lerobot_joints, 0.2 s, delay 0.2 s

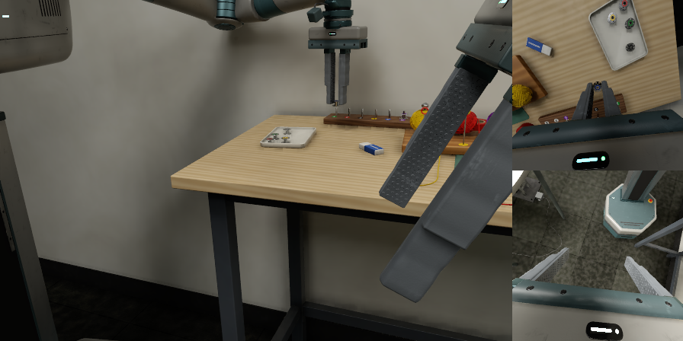R joints 88 37 -97 59 -76 108 -152, 639 -368 142, -47 2 -88, 8 100 -2, 128. L joints 57 57 -55 97 74 -98 96, 592 424 83, -2 -1 -100, -89 46 1, 20. Torso joints 717. Base. Camera 593 -671 289, -18 93 -33, 98 17 -6
{"right_j1.pos": 88.0, "right_j2.pos": 36.6, "right_j3.pos": -96.5, "right_j4.pos": 58.7, "right_j5.pos": -75.5, "right_j6.pos": 107.8, "right_j7.pos": -152.0, "right_grip.pos": 100, "left_j1.pos": 57.0, "left_j2.pos": 57.1, "left_j3.pos": -55.5, "left_j4.pos": 97.1, "left_j5.pos": 74.3, "left_j6.pos": -98.0, "left_j7.pos": 96.4, "left_grip.pos": 15, "t1.pos": 716.5, "forward.pos": 0.0, "left.pos": 0.0, "turn_left.pos": 0.0}

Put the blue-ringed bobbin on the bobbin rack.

{"right_j1.pos": 88.0, "right_j2.pos": 36.6, "right_j3.pos": -96.5, "right_j4.pos": 58.7, "right_j5.pos": -75.5, "right_j6.pos": 107.8, "right_j7.pos": -152.0, "right_grip.pos": 100, "left_j1.pos": 64.2, "left_j2.pos": 48.8, "left_j3.pos": -57.0, "left_j4.pos": 71.5, "left_j5.pos": 70.0, "left_j6.pos": -96.4, "left_j7.pos": 84.4, "left_grip.pos": 12, "t1.pos": 716.3, "forward.pos": -0.1, "left.pos": 0.2, "turn_left.pos": 0.0}
